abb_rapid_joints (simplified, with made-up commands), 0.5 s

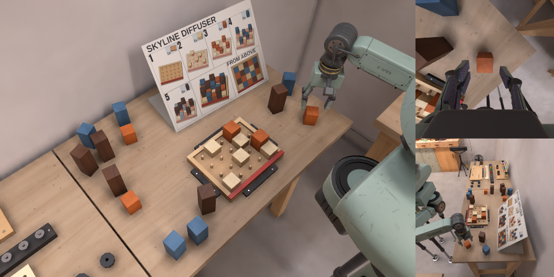R joints 104 103 -71 120 -69 99 -113, 518 -259 952, 0 0 -100, -74 -67 -1, 62. Torso joints 617. Base. Camera 168 457 1749, 46 -36 -81, -62 -79 0
MoveAbsJ [104.4,103.4,-71.4,119.7,-68.8,98.5,-112.9], v10, fine, tool0;
g_MoveTo 62.3;
Set_torso [617.4];
Set_base [0.0,0.0,0.0];

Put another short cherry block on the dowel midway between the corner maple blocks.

MoveAbsJ [104.7,101.3,-74.5,121.9,-72.0,96.5,-112.3], v60, fine, tool0;
g_MoveTo 50.3;
